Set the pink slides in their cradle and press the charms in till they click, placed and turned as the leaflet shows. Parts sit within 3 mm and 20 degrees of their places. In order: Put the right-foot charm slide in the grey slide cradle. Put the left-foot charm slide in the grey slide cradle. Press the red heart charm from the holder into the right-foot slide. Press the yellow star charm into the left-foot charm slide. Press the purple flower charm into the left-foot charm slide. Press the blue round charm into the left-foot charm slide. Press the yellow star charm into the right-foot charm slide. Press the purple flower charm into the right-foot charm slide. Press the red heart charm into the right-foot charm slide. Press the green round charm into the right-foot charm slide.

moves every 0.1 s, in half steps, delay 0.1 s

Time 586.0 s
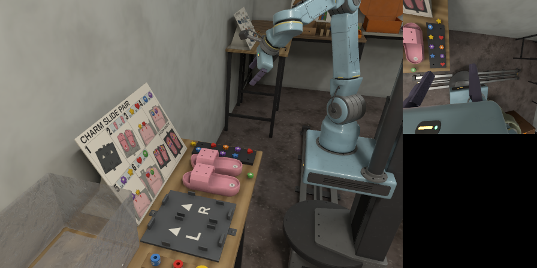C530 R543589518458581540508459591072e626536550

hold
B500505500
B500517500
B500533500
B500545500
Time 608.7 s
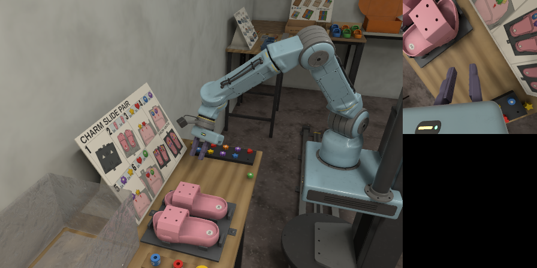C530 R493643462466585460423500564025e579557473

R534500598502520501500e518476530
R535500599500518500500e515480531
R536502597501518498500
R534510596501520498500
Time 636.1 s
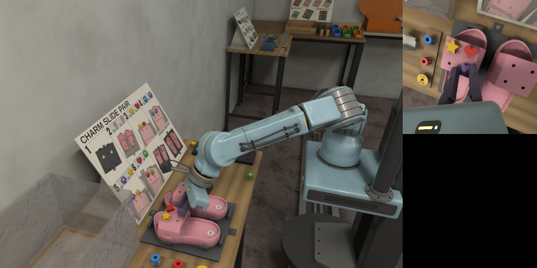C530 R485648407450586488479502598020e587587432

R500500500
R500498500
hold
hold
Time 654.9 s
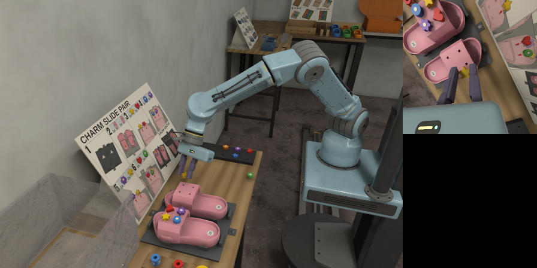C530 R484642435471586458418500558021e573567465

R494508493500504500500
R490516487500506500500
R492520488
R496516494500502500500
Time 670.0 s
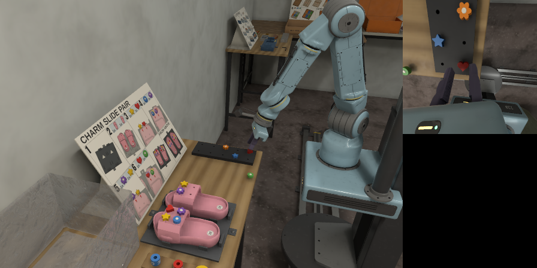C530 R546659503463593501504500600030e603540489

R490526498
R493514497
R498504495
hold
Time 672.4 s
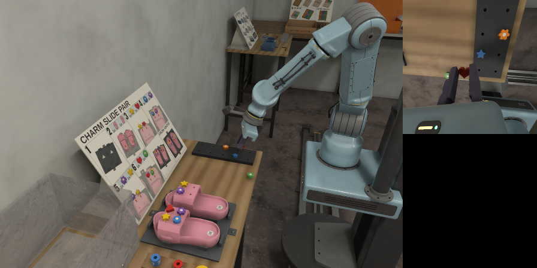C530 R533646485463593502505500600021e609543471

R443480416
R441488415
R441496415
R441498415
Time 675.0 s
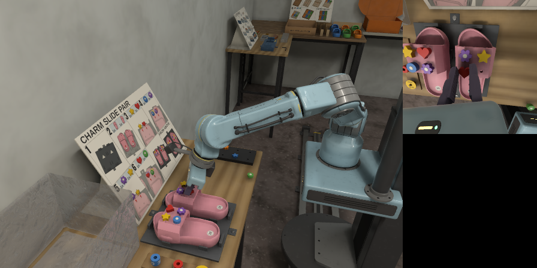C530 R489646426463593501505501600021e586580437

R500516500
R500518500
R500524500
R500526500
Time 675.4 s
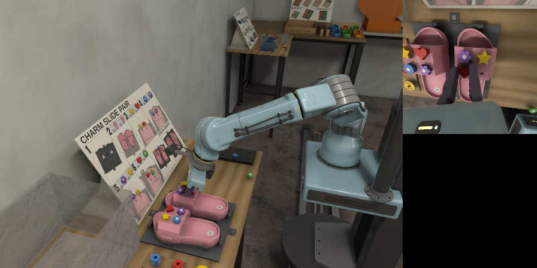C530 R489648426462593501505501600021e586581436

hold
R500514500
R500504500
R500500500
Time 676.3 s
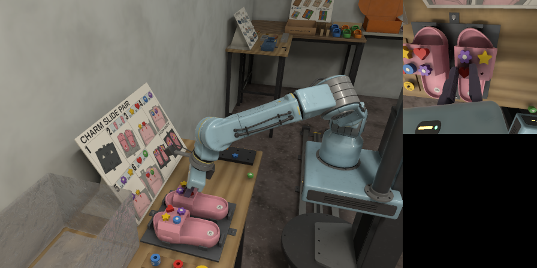C530 R489648426463593501505501600021e586581436

hold
hold
R502494501
R501484503
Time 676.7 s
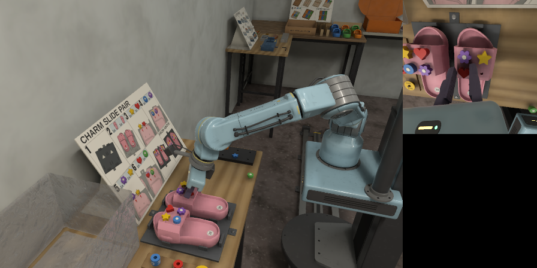C530 R489648426463593501505501600025e586581437

R508478508
R521480518502500501500
R542486529501498503500
R561492544500498504500
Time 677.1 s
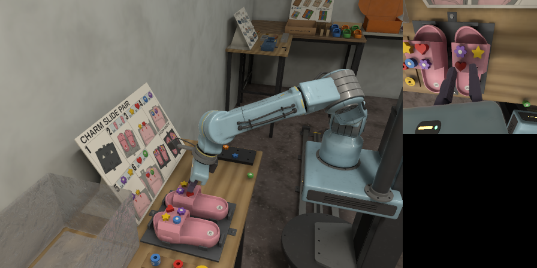C530 R492644429462593501505501600025e589578437

R574496555502498505500
R579498559502498505500
R581498560500498504500
R583498560500498504500
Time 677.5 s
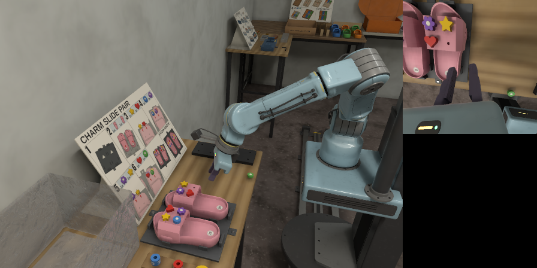C530 R508643441459591500503501600025e602566441

R583500560502498505500
R581504560502500505500
R579512559502500505500
R579524559502498505500
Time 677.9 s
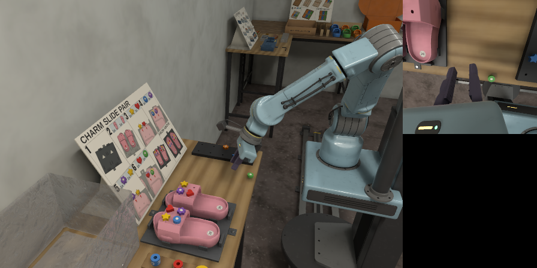C530 R526644454455589500502501600025e615553450

R569532552
R557536545501498503500
R547536536
R534532526499500502500
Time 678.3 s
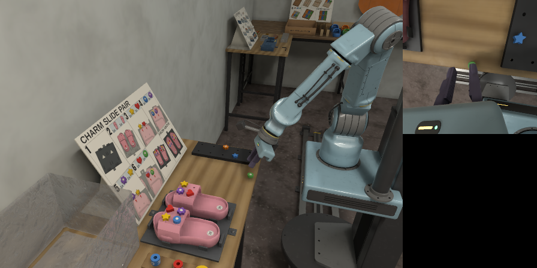C530 R540651465452588500500500600025e617544464

R521526516
R509516508
R504508500
R502504501500500500500
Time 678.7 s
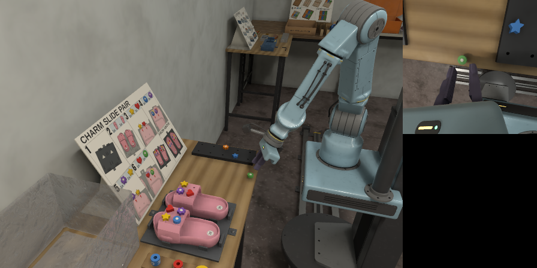C530 R545656468452588500500500600025e611541475

R500502500
hold
hold
hold
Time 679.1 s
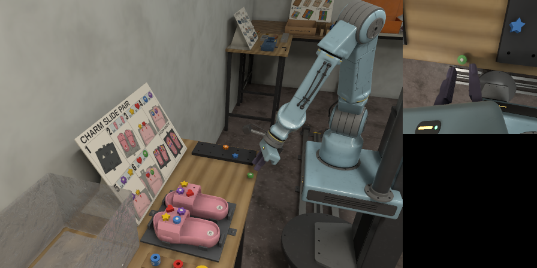C530 R545656468452587500500500600025e610541475

R491518496500500500503
R484536491500500500503
R482538492
R487528494
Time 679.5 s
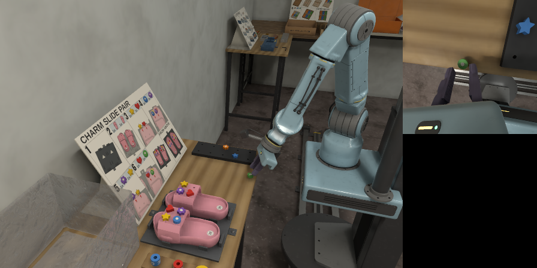C530 R542661466452588500500500600028e604543476

R491516496
R495506496
hold
R501500498
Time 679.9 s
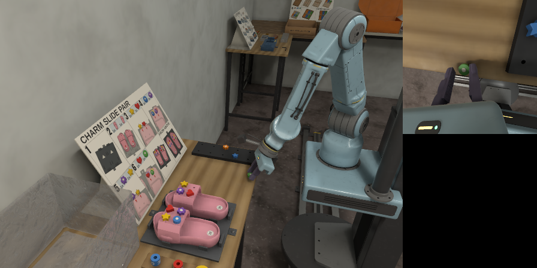C530 R541664466451587500500500600028e598546475

hold
hold
hold
R500500500500502500472
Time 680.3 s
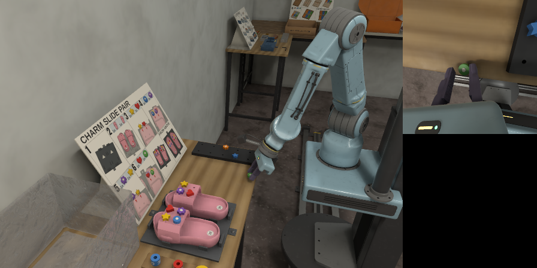C530 R541664465451587500500500600028e598546475

hold
hold
hold
hold
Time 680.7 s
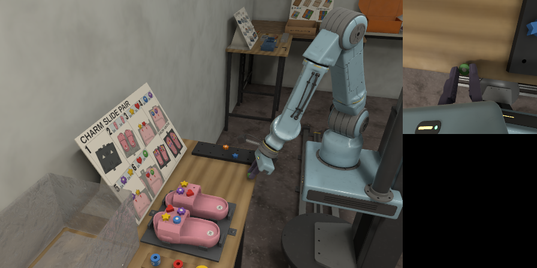C530 R541664465451587500501500600020e598546475

hold
R500494500
R500482500
R495472498500498500500
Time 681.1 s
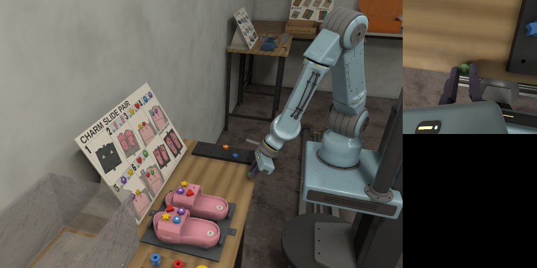C530 R541664465452587500500500600019e599545475

R485466489500496500500
R472462479500494500500
R459460469500492500500
R452456466500490500500e530514447
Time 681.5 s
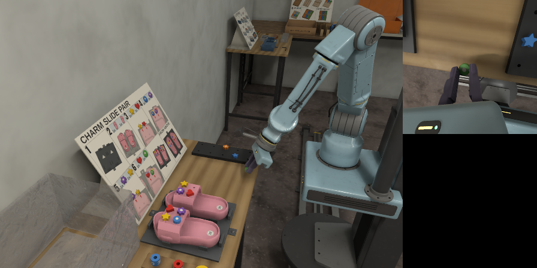C530 R537655462452588498497500600019e607544470

R443452460502488501500
R434452456500486500500
R425458447500486500500
R420466448499486502500
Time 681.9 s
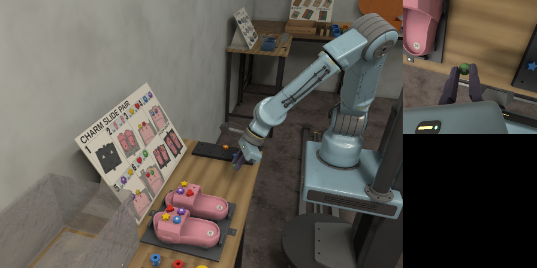C530 R523645453453588494487500599019e611548459

R420480443499484502500
R419490445498484499500
R421496446498486499500
R430500452499488502500
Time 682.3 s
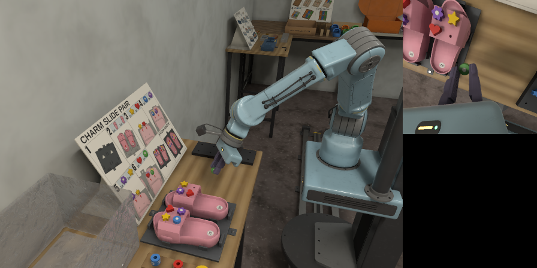C530 R506641440454588489476500597019e602555453

R447504461499490502500
R467508477
R485508489
R495506496500498500500
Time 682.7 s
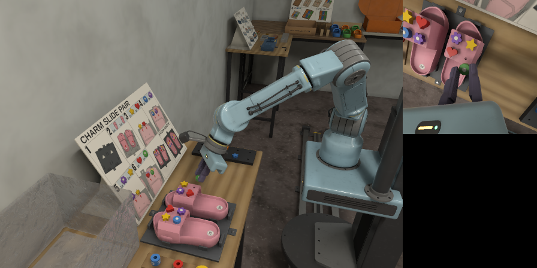C530 R496642433454588486471500596019e593563449

hold
R499502502
hold
hold
hold
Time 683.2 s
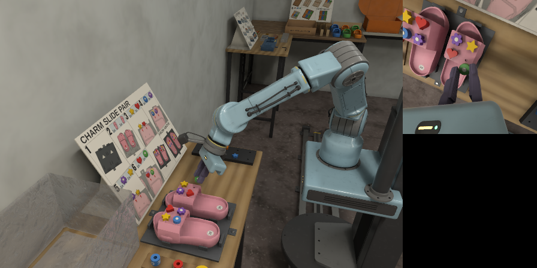C530 R496642433454588486470500595019e592563449

R490506498
R482512496
R484518497
R492516499
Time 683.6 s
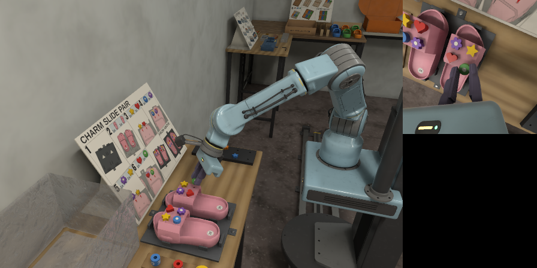C530 R493644433454588486470500595019e590565449

R496512500
R498512499
R500514500
R500516500
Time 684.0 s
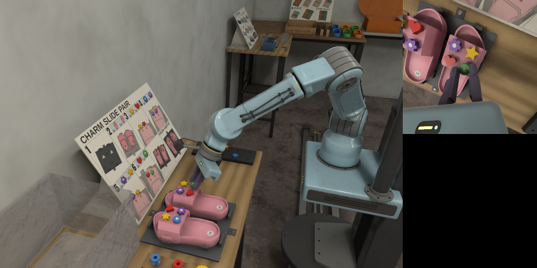C530 R492647432454588486470500595019e589567448

R502518501
R502524501
R502526501
hold
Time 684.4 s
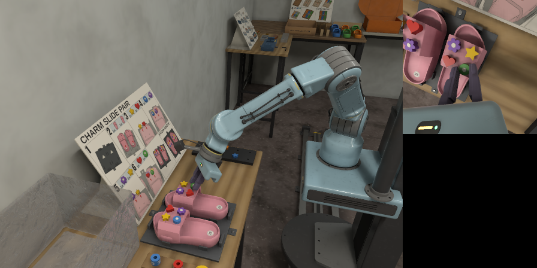C530 R492648432453587485470501595019e588567448

R502514501
R502504501
R502502501
hold
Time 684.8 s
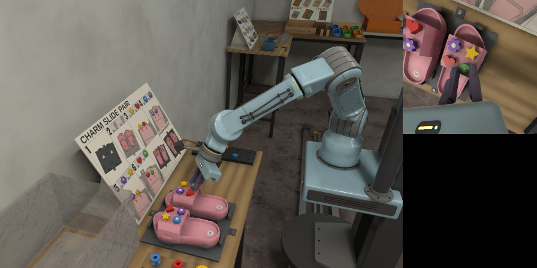C530 R493648432453587485470500595019e588567448

hold
R500502500501500498510
R500502500501500498504
hold
hold
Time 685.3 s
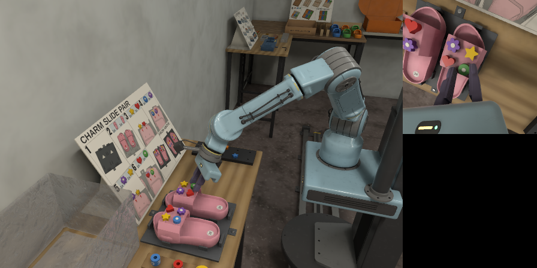C530 R492648432454588486470500596025e588567448

R499492502
R499482502
R502470501
R503464499
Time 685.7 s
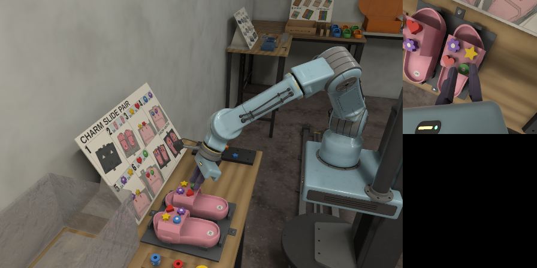C530 R492646433454588486470500595024e589567448

R515454491
R530444481
R542440475501500498500
R543444473
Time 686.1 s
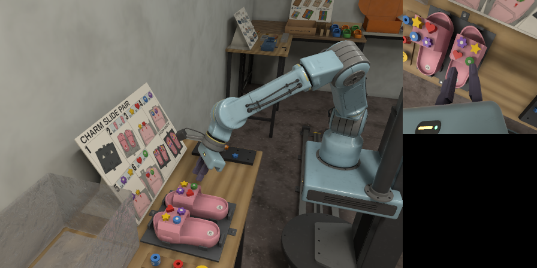C530 R496636431454588486470500595024e594562449

R536454477
R527468483
R516482489
hold
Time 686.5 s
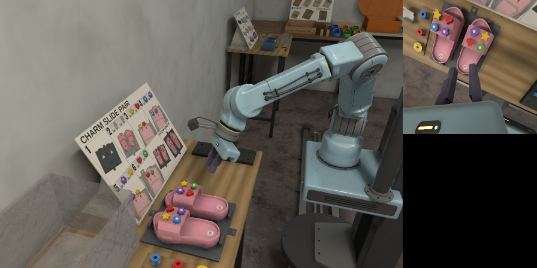C530 R503627426455588486470500595024e603558449

hold
R499500502
hold
hold
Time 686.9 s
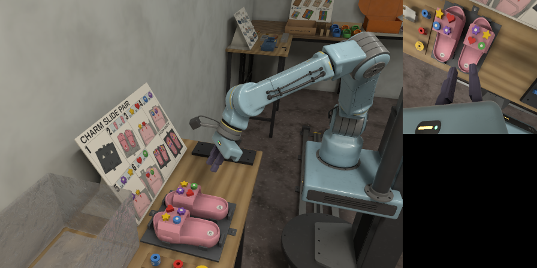C530 R505626425455588486470500596024e604558449

hold
hold
hold
hold
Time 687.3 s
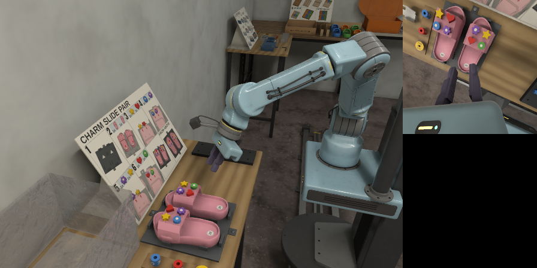C530 R505626426455588486470500596024e604558449

hold
hold
hold
hold
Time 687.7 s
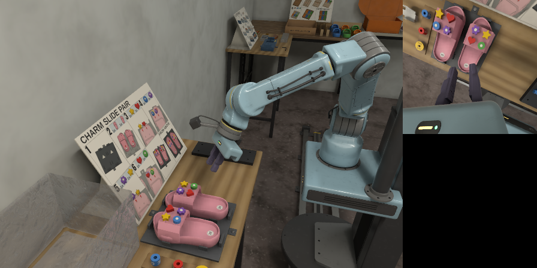C530 R505626426455588486470500596024e604558449

done
